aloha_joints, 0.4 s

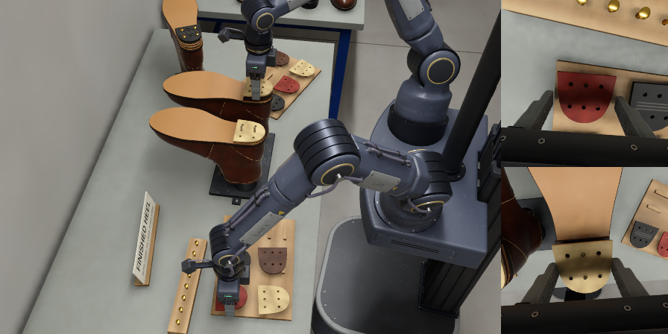R joints -18 37 11 83 -26 72 31, 491 -49 242, 0 0 -100, 13 -99 0, 70. L joints 23 38 -15 96 -13 35 -10, 421 443 31, 0 0 -100, 25 -97 0, 82. Torso joints 478. Base. Camera 211 971 1189, 18 -61 -77, -96 -27 -1
[0.403, 0.670, -0.256, 1.682, -0.223, 0.619, -0.169, 0.74, -0.313, 0.652, 0.200, 1.450, -0.459, 1.250, 0.544, 0.64, 0.478, 0.000, 0.000, 0.000]

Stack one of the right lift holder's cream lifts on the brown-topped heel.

[0.406, 0.683, -0.256, 1.679, -0.222, 0.607, -0.168, 0.74, -0.306, 0.669, 0.192, 1.471, -0.464, 1.210, 0.554, 0.55, 0.478, 0.000, 0.000, 0.000]
